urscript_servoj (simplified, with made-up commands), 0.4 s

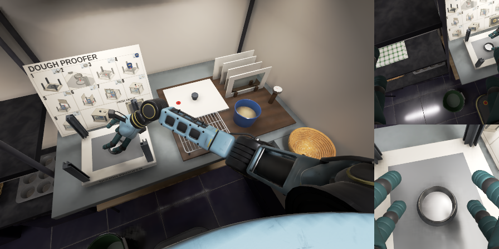R joints 36 5 -45 70 64 -54 41, 531 118 104, 18 77 -61, 97 -22 0, 71, tips 19 -44 131, 19 44 131, -19 43 131, -19 -44 131. L joints 39 104 26 91 -68 106 -98, 330 465 658, 72 -12 -68, -28 -95 -13, 112, tips 19 66 131, 19 -66 131, -19 -66 131, -19 66 131. Torso joints 866. Base. Head -20 54. Camera 121 -22 656, 55 -20 -81, -34 -94 0
right: servoj([0.6236, 0.0800, -0.7839, 1.2252, 1.1145, -0.9446, 0.7238])
right: rq_move(93)
right: set_thumb([0.019, -0.044, 0.131])
right: set_index([0.019, 0.044, 0.131])
right: set_middle([-0.019, 0.043, 0.131])
right: set_ring([-0.019, -0.044, 0.131])
left: servoj([0.6731, 1.8222, 0.4595, 1.5833, -1.1834, 1.8541, -1.7062])
left: rq_move(0)
left: set_thumb([0.019, 0.066, 0.131])
left: set_index([0.019, -0.066, 0.131])
left: set_middle([-0.019, -0.066, 0.131])
left: set_ring([-0.019, 0.066, 0.131])
set_torso([0.866])
set_base([0.000, 0.000, 0.0000])
set_head([-0.3497, 0.9481])

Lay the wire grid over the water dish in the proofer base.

right: servoj([0.6546, 0.1928, -0.8064, 1.5326, 0.9794, -1.0402, 0.9732])
right: rq_move(174)
right: set_thumb([0.019, -0.024, 0.131])
right: set_index([0.019, 0.024, 0.131])
right: set_middle([-0.019, 0.025, 0.132])
right: set_ring([-0.019, -0.024, 0.131])
left: servoj([0.6743, 1.8225, 0.4600, 1.5846, -1.1830, 1.8550, -1.7049])
